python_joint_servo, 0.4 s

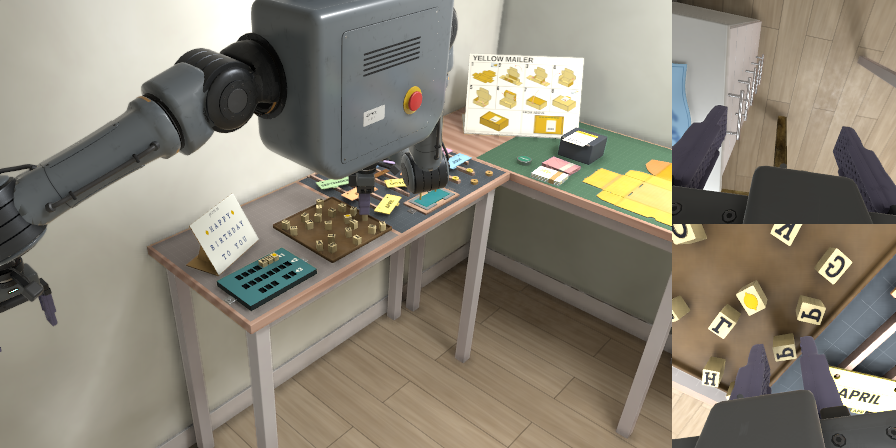R joints -2 7 33 82 -55 -81 -25, 357 -437 47, 0 0 -100, 73 -68 0, 29. L joints 1 75 -21 96 -72 -17 96, 338 526 185, 0 0 -100, 0 -100 0, 94. Torso joints 746. Base. Camera -710 743 977, 60 -60 -53, -71 -71 0
right.servo_j([-0.033, 0.131, 0.578, 1.436, -0.962, -1.415, -0.442])
right.gripper.move(0.029)
left.servo_j([0.024, 1.311, -0.365, 1.668, -1.257, -0.291, 1.673])
left.gripper.move(0.094)
torso.move(0.746)
base.move(0.000, 0.000, 0.000)

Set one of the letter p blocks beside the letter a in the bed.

right.servo_j([-0.048, 0.173, 0.511, 1.385, -0.898, -1.346, -0.440])
right.gripper.move(0.000)
